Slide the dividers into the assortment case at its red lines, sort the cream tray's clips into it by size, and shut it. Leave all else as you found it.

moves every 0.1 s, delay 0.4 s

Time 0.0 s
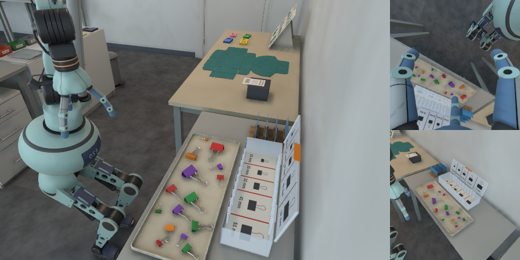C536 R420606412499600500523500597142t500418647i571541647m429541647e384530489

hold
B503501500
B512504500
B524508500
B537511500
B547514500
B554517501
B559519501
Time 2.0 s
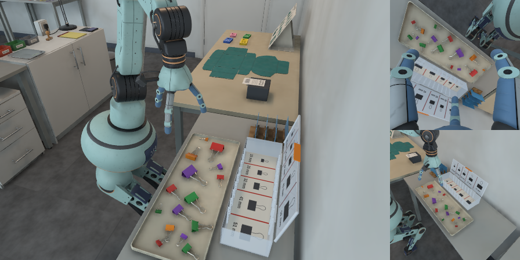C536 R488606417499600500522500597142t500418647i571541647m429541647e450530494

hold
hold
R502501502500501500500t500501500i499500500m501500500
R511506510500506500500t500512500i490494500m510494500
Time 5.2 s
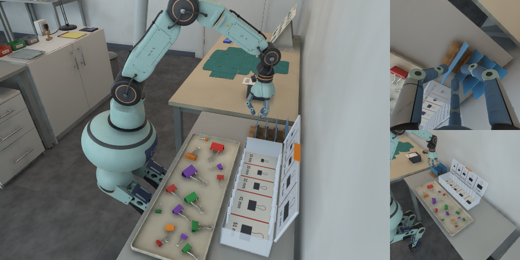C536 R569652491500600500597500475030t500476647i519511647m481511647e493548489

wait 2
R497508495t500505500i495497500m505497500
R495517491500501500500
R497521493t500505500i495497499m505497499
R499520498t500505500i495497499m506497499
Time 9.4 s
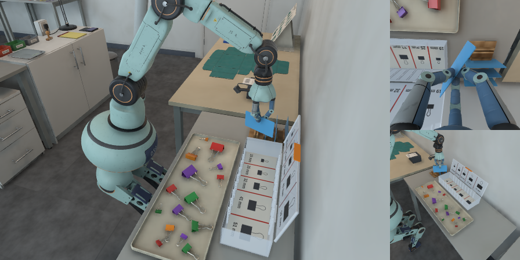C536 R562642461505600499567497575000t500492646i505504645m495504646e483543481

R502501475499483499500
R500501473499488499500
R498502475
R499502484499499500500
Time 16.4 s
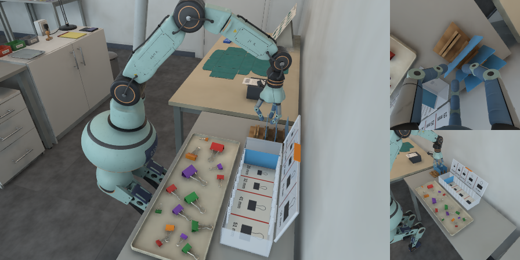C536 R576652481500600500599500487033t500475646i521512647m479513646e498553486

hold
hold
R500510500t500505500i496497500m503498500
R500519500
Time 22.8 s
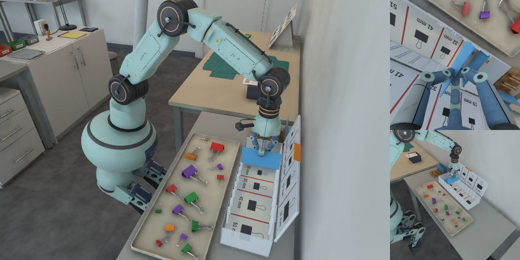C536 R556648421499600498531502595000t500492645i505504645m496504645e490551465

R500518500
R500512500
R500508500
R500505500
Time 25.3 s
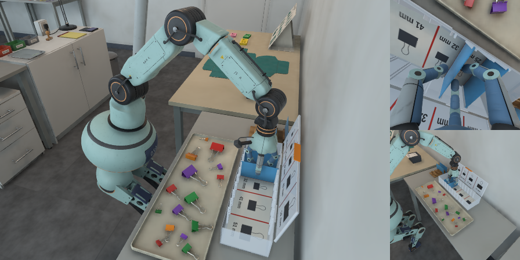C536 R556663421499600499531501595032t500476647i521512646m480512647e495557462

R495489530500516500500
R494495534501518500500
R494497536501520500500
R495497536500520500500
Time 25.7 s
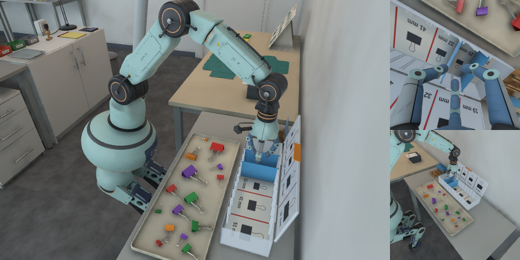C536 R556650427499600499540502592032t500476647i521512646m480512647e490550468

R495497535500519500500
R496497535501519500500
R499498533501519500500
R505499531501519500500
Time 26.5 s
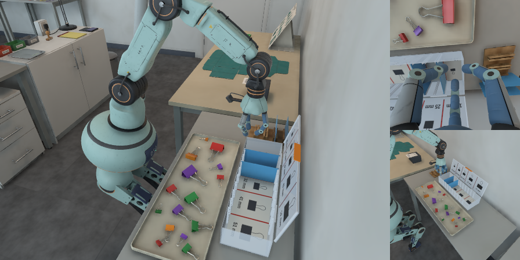C536 R553648455499600499582501558032t500476647i521512646m480512647e482542479

R529504521500519500500
R529504520500519500500
R530505520501519499500
R531505520501520499500
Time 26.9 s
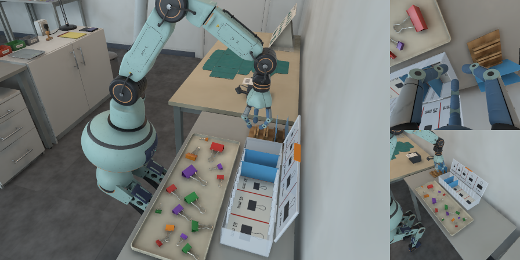C536 R561648466499600500595501532032t500476647i521512646m480512647e486544482

R529504520500519499500
R529504519500519499500
R527504518500518500500
R520503513500513500500
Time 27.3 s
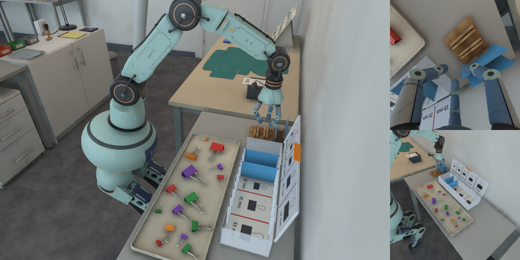C536 R574650474499600500600501503032t500476647i521512646m480512647e495551483

R509502506500506499500
hold
hold
R500500500
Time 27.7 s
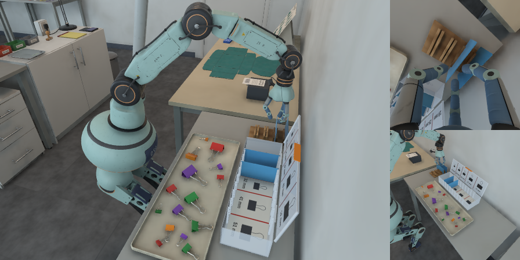C536 R586652482499600500597501476032t500476647i521512646m480512647e505559486

hold
hold
R500509500t500505500i496497500m504497500
R501519499
R501523499t500506500m505497500
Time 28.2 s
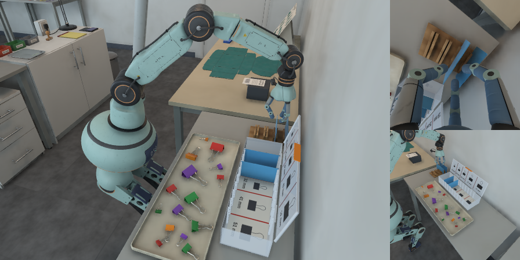C536 R587652483500600500596500473032t500476647i521512646m480512647e506560487

R500519500t500505500i496498500m505498500
R499511500t500505500i496498500m505498500
Rt500505500i496498500m505497500
Rt500505500i496497500m505497500
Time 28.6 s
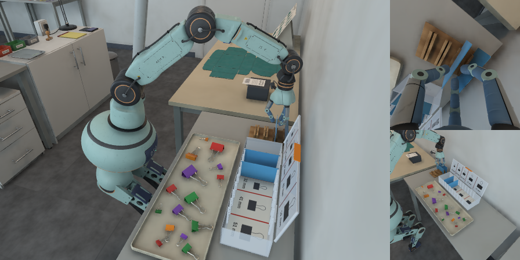C536 R587657483500600500596500473024t500480647i518510646m483509647e507562487

Rt500505500i496497500m505497500
Rt500505500i496497500m505497500
Ri495498500
Rt500500499i495497500m500499499
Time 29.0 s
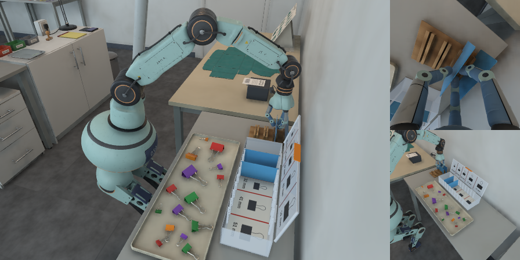C536 R587661483500600500596500473012t500487647i513508647m488507647e509564487

Ri495497500
Rt500503499i498498499m503498499
Rt500516492i484490488m518489488
Rt500528483i471483474m532482474
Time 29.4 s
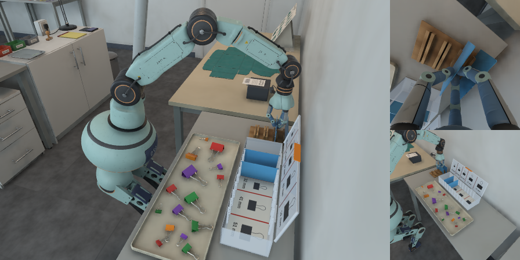C536 R587661483500600500596500473004t500490648i509506647m492505648e508563487

Rt500534474i464478460m537478460
R500498500i465479462
R500489500t500532475
R500478500500499500500t500531476
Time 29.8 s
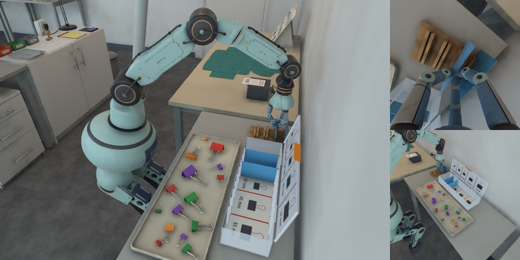C536 R587661483500600500596500473000t500491647i506504646m494504646e508563487

R500468500500493500500
R499464500500486500500
R496466496500483500500
R491472490499482500500
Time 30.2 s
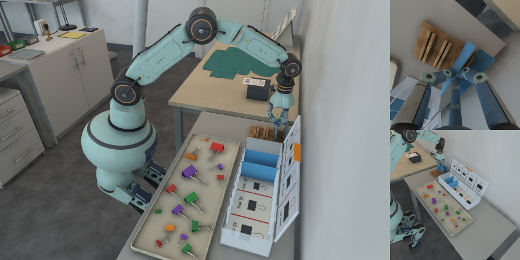C536 R587658483500600500596500474000t500493646i505504646m496505646e508563487

R484483482499482499500
R478492476499482499500
R474498472499482500500
R473500470499482500500
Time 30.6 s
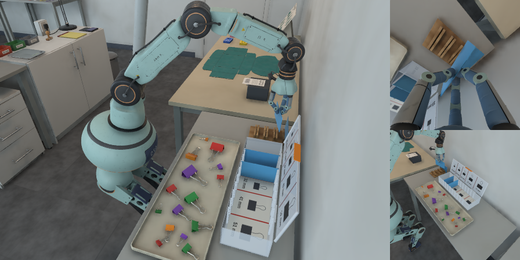C536 R586644482501600500600499493000t500493646i505504646m496504646e504558487

R472501469499482500500
R472500469499482500500
R473500469499482500500
R474501469499482500500
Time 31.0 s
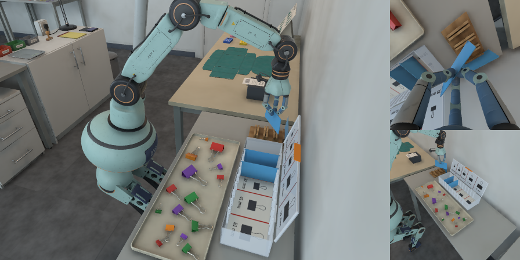C536 R576640471502600499598498521000t500493646i505504646m496504646e495551484

R477501468499482500500
R479500466498482499500
R483500464499482499500
R487500462499482500500
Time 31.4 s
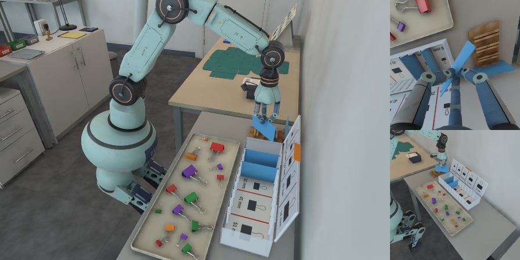C536 R564641457503600499588498547000t500493646i505504646m496504646e487545480

R491501461498482500500
R494500460498482500500
R496500459499482500500
R496501458499482499500
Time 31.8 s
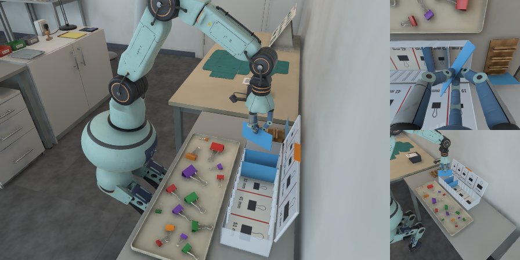C536 R555641442505600499572497569000t500493646i505504646m496504646e481542477

R497501459499482499500
R497500459498482499500
R497502462499488500500
R496503468499494500500
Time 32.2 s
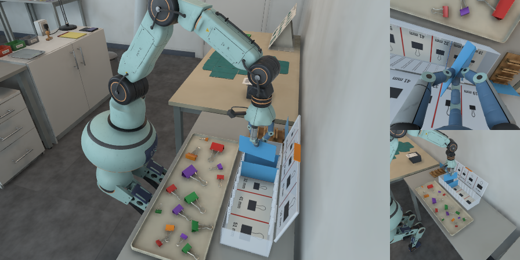C536 R553641425505600499551498586000t500493646i505504646m496504646e483545470

R497502480
R499500494
hold
hold
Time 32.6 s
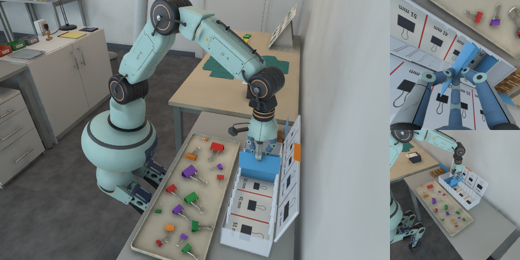C536 R551642408506600500532498595000t500493646i505504646m496504646e485549462

hold
R500502500498500500500
R499504501497501501500
R499506501
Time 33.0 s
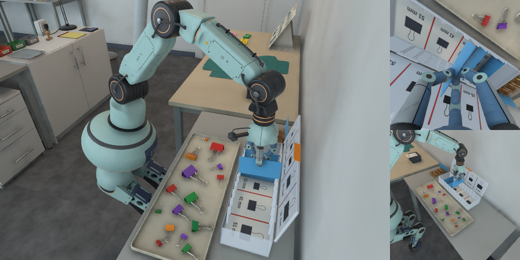C536 R551642405506600499531499595000t500493646i505504646m496504646e486551459

R500507500
R498505500
R497503501
R501503500501500503500
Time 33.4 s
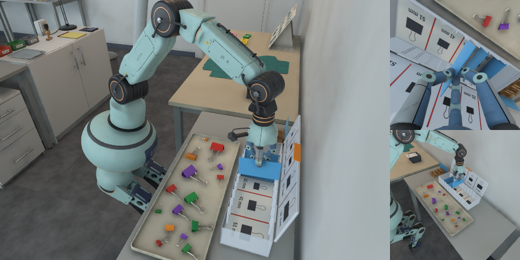C536 R551643405506600496531502595000t500493646i505504646m496504646e486550460

R504506499502500507500
R504510498
R502512499
R500518500
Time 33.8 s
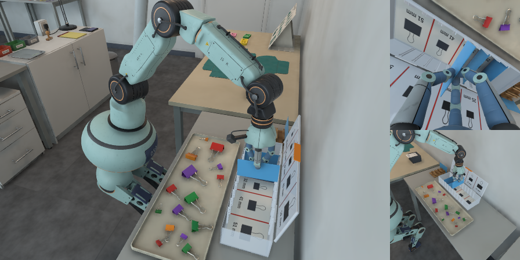C536 R550645405505600496531502595000t500493646i505504646m496504646e486551460

R501525500
R501527500
R500522500m535478462
R500518500
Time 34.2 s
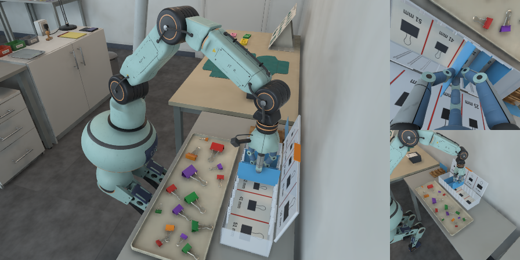C536 R551649405499600498531502595000t500493646i505504646m496505646e490555458

R500512500
R500508500
R500506500
hold
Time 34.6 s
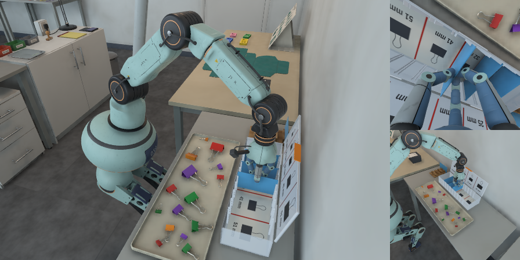C536 R551660405499600498531502595000t500493646i505504646m496504646e493558456

hold
Rt500517490i480487484m521487484
Rt500500501i499500500m501500500
Rt500498500i502501500m498501500
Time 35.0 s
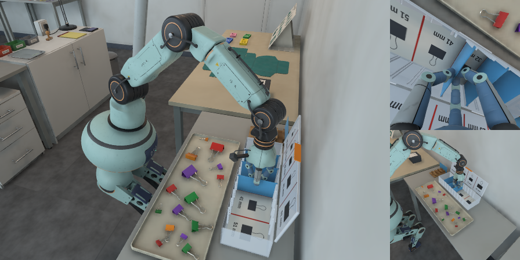C536 R551663404500600498531502595000t500493646i505504646m496505646e494559455

Rt500496500i503502500m497502500
Rt500490499i508504500m491504500
Rt500483499i512506500m487506500
Rt500488500i511505500m488505500
Rt500495500
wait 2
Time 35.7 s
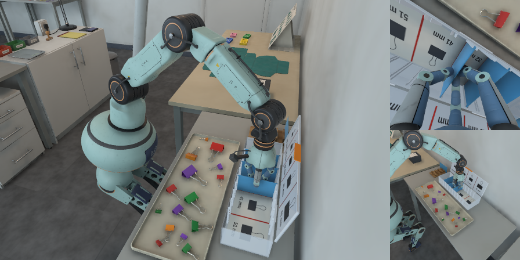C536 R552663404499600498531502595008t500487646i509507646m491507646e494560455

Ri501500500
hold
R500491500
R500474501
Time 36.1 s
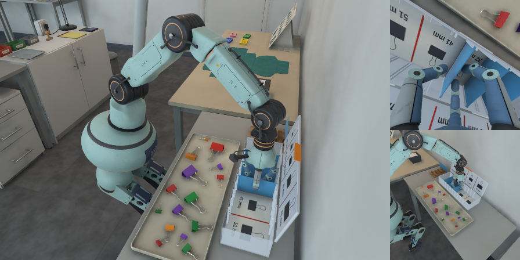C536 R551663404499600498531502595032t500476646i520512646m480512646e494560455

R499466507500503500500
R498471518500508500500
R498481530500513500500
R498490540500516500500
R497495546501518500500
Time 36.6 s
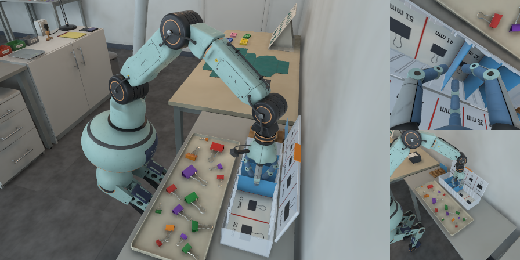C536 R551656405500600498532502595032t500476646i521512646m480512646e493558456

R496496546501519500500
R496496546501520500500
R497496545501519500500
R500497544501519500500
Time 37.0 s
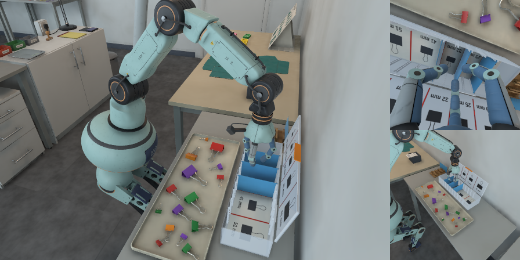C536 R550649419500600497550502586032t500476646i521512646m480512646e488550464

R504498542501519500500
R512500538501519500500
R521501533501519500500
R529503528501519500500
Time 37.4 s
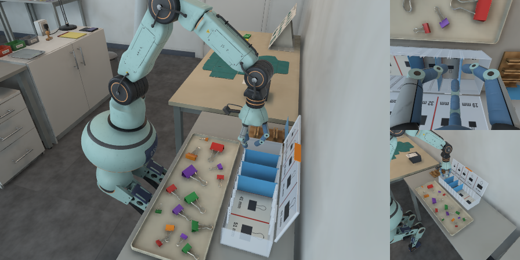C536 R549648439499600498573502568032t500476646i521512646m480512646e483544474

R535503525501520500500
R538504524501519500500
R539504523501519499500
R539504523501519499500
